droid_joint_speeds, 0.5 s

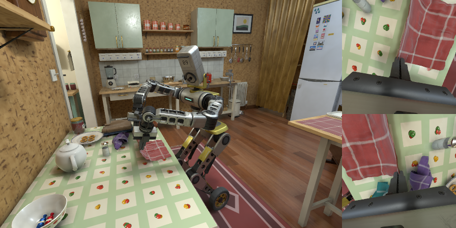R joints 111 0 -114 64 -69 70 -23, 548 36 848, 22 6 -97, 97 -14 21, 2. L joints 87 43 -75 67 97 -86 -76, 580 246 848, 15 -34 -93, -97 14 -21, 2. Torso joints 237. Base. Camera 796 983 1268, -45 -84 -31, -87 48 -4

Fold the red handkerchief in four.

[0.28, 0.07, -0.13, 0.60, -0.20, -0.24, 0.56, 1.00, -0.07, 0.35, 0.06, 0.65, -0.11, 0.23, 0.20, 1.00, -0.001, 0.000, 0.000, 0.000]
